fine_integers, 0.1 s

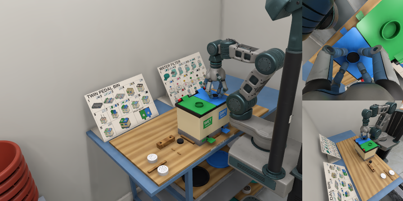R 396 -7 247, 1 -1 -100, 100 9 1, 45, tips 0 -32 157, 32 0 157, 0 33 157, -32 0 158. Base. Camera -431 1003 926, 72 -50 -48, -61 -79 -10
39618,-671,24732,21124,23083,36,4521,0,-3170,15747,3193,0,15728,0,3251,15734,-3214,0,15774,0,0,0

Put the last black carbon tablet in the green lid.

39775,-281,26025,21383,22961,22,4443,0,-3214,15751,3122,0,15733,0,3181,15739,-3180,0,15765,-2,0,0
